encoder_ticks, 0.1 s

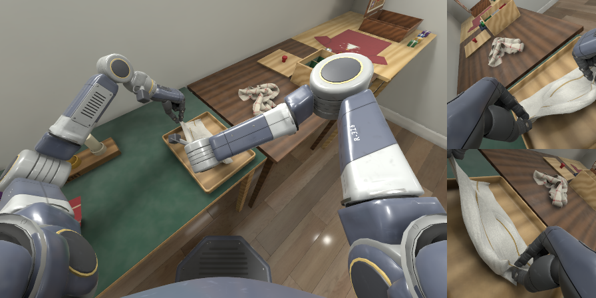R joints -3 95 -115 99 59 -85 136, 432 35 29, 5 10 -99, 91 -42 0, 0, tips 14 37 125, 17 52 126, 6 45 62, -10 43 56, -22 42 51. L joints 44 70 -65 79 87 -79 -27, 547 162 117, -9 -6 -99, -54 84 0, 0, tips 16 -37 125, 17 -50 125, 6 -45 63, -10 -43 56, -22 -42 51. Torso joints 465. Base. Head 0 55. Camera 106 1 555, 57 0 -82, 0 -100 0
2019,3135,742,3177,2715,1081,3600,0,14,37,125,17,52,126,6,45,62,-10,43,56,-22,42,51,2546,2848,1311,2945,3041,1148,1738,0,16,-37,125,17,-50,125,6,-45,63,-10,-43,56,-22,-42,51,465,0,0,2048,2048,2673

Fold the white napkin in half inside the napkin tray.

2024,3154,765,3188,2730,1063,3591,0,18,59,116,21,29,115,6,45,62,-10,43,55,-21,41,52,2546,2849,1311,2946,3041,1147,1739,0,17,-61,116,21,-29,116,6,-45,63,-10,-44,55,-22,-42,51,465,0,0,2048,2048,2673
